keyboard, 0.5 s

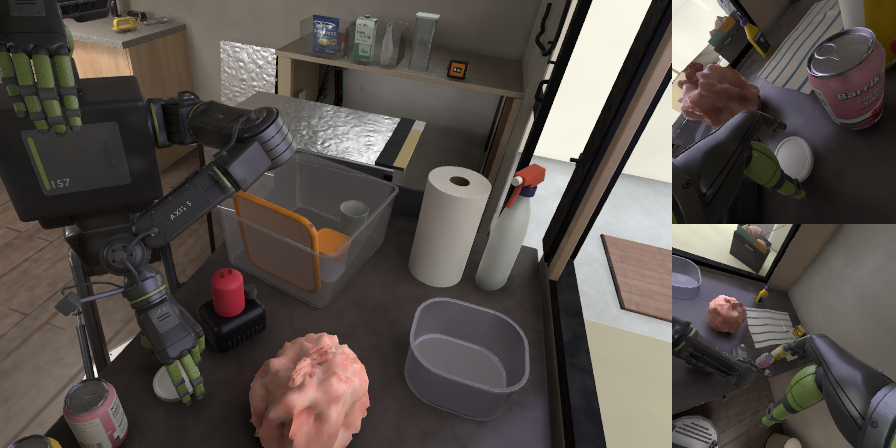R -337 233 547, 0 100 0, 44 0 -90, 96, tips 15 -12 123, 21 106 124, 4 106 125, -13 107 122, -28 104 102. L -226 650 430, 3 100 -2, -73 4 68, 95, tips 15 8 124, 24 -99 126, 6 -104 125, -10 -40 66, -21 -39 60. Camera 676, 4 59 81, 100 -7 0

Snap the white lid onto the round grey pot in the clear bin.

L> d1 f12 x10 thumb 0 -8 2 index -1 1 0 middle 0 4 0 ring 0 0 -1 little 0 -1 -2
